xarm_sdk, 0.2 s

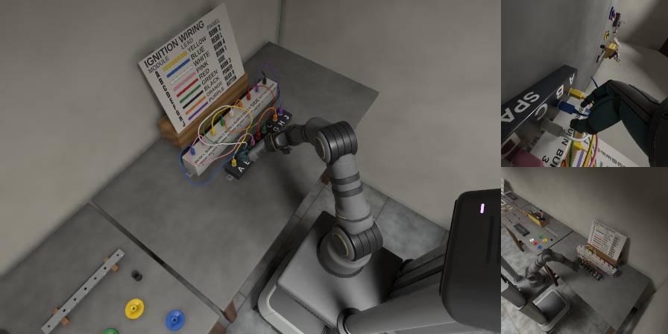R 537 -120 937, 84 0 -54, 1 100 0, 16, tips 13 19 104, 13 59 105, 6 36 62. Base. Camera 136 379 1873, 31 -43 -85, -81 -59 1
arm.set_servo_cartesian([537.5, -120.5, 937.3, 179.8, 57.2, 179.5])
arm.set_gripper_position(171)
arm.move_thumb(12.8, 19.1, 104.4)
arm.move_index(12.8, 59.3, 105.1)
arm.move_middle(5.7, 36.5, 62.5)
base.move(0.0, 0.0, 0.0)

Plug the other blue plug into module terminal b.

arm.set_servo_cartesian([523.8, -120.4, 947.9, 179.8, 57.1, 179.5])
arm.set_gripper_position(169)
arm.move_thumb(12.8, 19.2, 104.4)
arm.move_index(12.3, 59.7, 105.1)
arm.move_middle(5.7, 36.5, 62.7)
base.move(0.0, -0.2, 0.0)
